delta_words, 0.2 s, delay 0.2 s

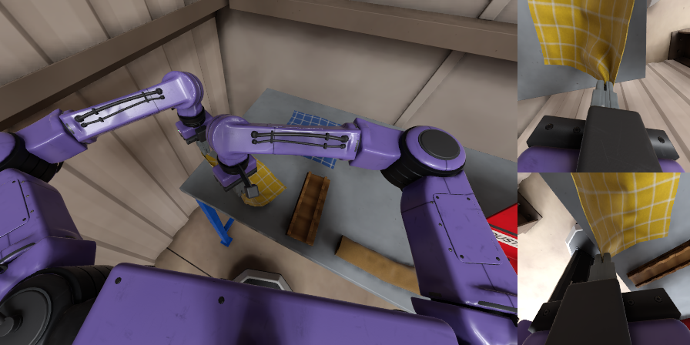R -55 460 251, 0 100 0, 78 0 63, 2. L -177 459 401, 0 100 0, -78 0 -63, 2. Base. Head 9 56. Camera 600, 0 83 56, 100 0 0

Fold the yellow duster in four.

R left 20 down 17 near 15 tipaway 0 open 1 L left 18 down 17 near 16 tipaway 0 open 1 E500499
